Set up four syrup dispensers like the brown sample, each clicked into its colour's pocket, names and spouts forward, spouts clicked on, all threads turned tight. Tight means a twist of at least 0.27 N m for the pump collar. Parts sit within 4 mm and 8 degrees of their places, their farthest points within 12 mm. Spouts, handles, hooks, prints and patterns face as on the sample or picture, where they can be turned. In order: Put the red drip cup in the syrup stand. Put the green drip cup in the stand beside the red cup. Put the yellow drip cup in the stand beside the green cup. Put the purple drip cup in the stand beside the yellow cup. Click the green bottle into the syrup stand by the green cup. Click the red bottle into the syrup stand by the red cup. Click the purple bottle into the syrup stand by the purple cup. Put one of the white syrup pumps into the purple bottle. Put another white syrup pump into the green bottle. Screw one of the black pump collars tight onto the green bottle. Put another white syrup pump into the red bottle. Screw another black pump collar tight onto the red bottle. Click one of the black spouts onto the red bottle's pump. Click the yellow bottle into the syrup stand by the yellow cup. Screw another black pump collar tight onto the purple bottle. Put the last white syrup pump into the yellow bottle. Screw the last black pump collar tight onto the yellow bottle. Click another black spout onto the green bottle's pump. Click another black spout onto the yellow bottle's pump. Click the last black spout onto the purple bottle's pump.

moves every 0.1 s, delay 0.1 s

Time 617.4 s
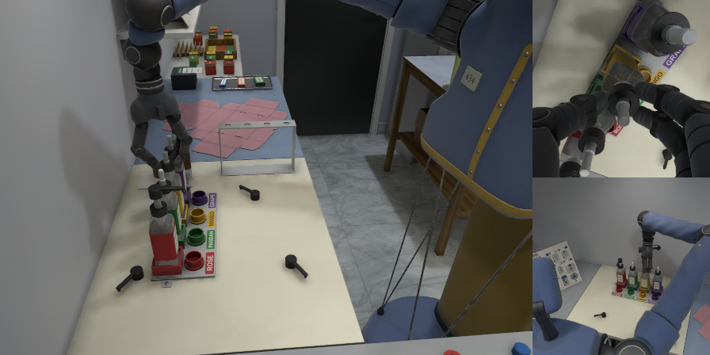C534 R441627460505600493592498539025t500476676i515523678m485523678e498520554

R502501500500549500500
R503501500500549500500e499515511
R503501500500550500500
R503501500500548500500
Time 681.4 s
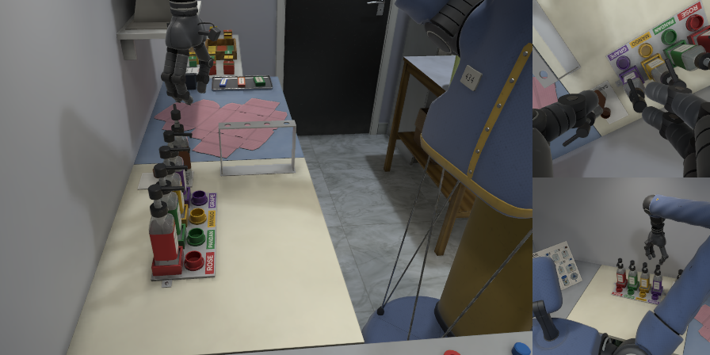C534 R458590483500600500453500412050t500463677i515536678m485536678e522482570

hold
R500499499
R500499498
R501499498
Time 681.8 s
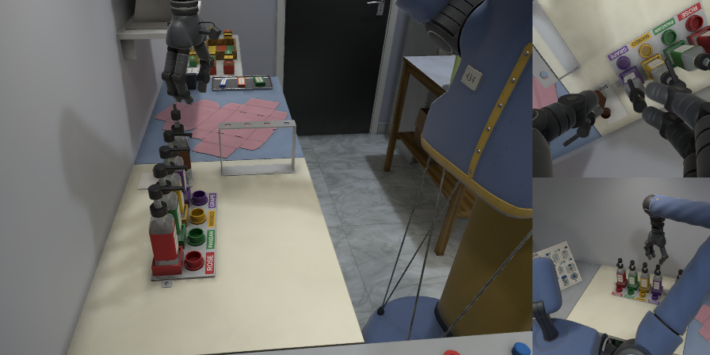C534 R457590483500600500453500412050t500463677i515536678m485536678e522482569

hold
hold
R498488499t500504500i500496500m500495500
R492481499t500505500i500495500
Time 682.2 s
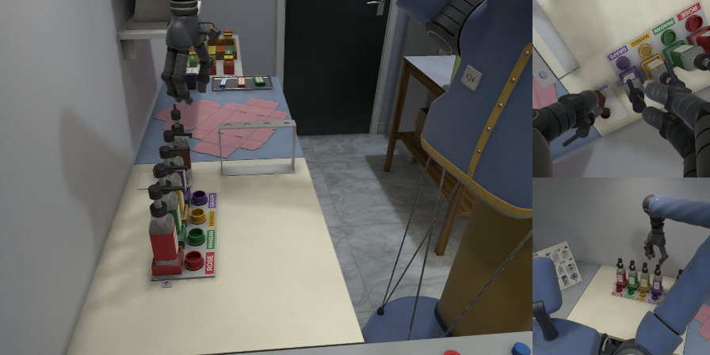C534 R457589482500600500453500412048t500464677i515535678m485535678e522482569

R477490497t500505500i500495500m500494500
R464507497500499500500t500505500i500495500m500495500e485509479
R465531497t500503499i500498499m500497499e480519482
R476548497499498501500t500511497i500492498m500492498e480527492
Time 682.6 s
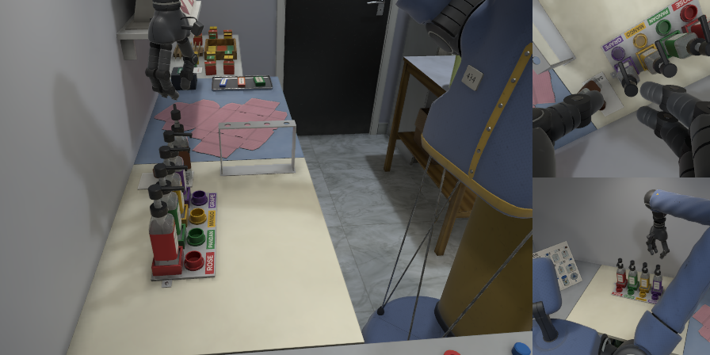C534 R445592481500600500454500411036t500470676i515529678m485528678e518484562

R487557499t500502500i500498500m500498500e480532499
R494553500t500507498i500494499m500494499
R499543499t500496502i500502501m500502501e483533505
R501531499i500502501e486532508
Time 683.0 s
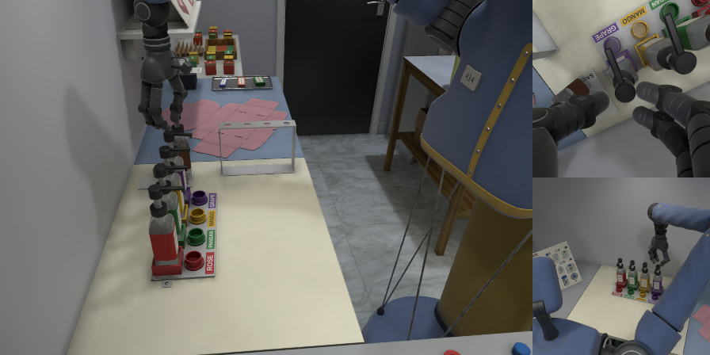C534 R440614481500600499455499411025t500476675i515524677m485523677e510496562

R501516499e491523507
hold
R502498499500500501500m500501500
hold
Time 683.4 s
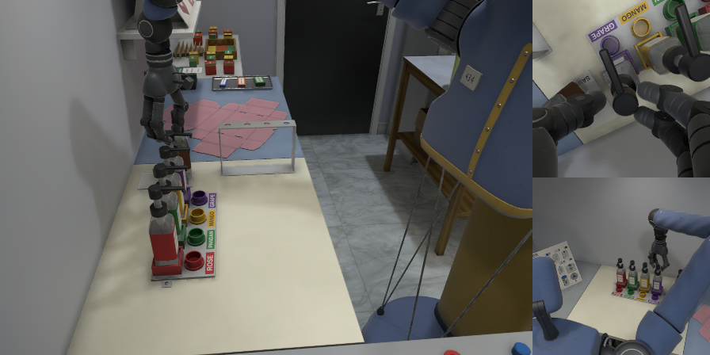C534 R440618481499600499455499411032t500472677i515527678m485526678e509501564

Rt500505500i500496500m500496500
Rt500512500i500488500m500488500
Rt500509500i500492500m500492500
Rt500507497i500495498m500495498
